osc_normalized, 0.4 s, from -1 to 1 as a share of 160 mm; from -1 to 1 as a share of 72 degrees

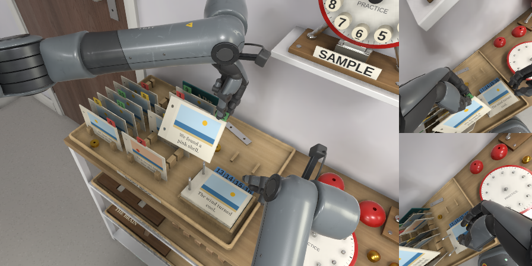R 606 -193 157, -7 91 -40, 55 -30 -78, 18, tips 16 30 123, 25 64 124, 6 64 125, -13 41 66. L 649 -63 247, -48 -6 -87, -87 -10 49, 0, tips 17 -40 123, 24 -53 124, 6 -52 124, -14 -42 56. Base. Camera 252 -340 727, 50 43 -75, 67 -74 2

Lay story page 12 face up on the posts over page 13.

[0.051, 0.248, 0.105, 0.096, -0.175, 0.079, 0.63, 0.000, 0.000, 0.000, 0.000, 0.000, 0.000, 0.000, 0.000, 0.000, 0.000, 0.000, 0.000, 0.000, 0.000, 0.000, 0.000, 0.000, 0.000, 1.00, 0.000, 0.000, 0.000, 0.000, 0.000, 0.000, 0.000, 0.000, 0.000, 0.000, 0.000, 0.000, 0.000, 0.000, 0.000]
